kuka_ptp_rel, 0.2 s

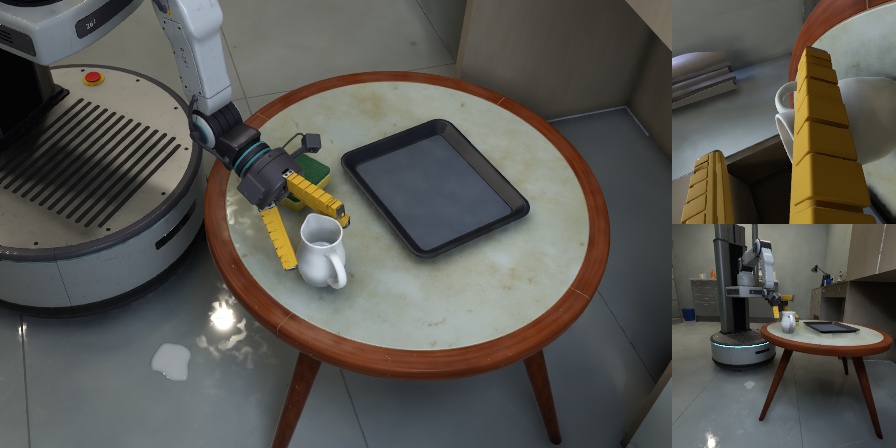R joints 13 78 92 -60 90, 693 -144 520, 92 -21 -34, -33 7 -94, 101. Torso joints 223. Camera 1043 -841 1438, -29 59 -75, 88 47 3

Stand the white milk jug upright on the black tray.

PTP_REL {A1 -0.03, A2 0.43, A3 -1.39, A4 0.96, A5 0.01}
GRIP(81.6)
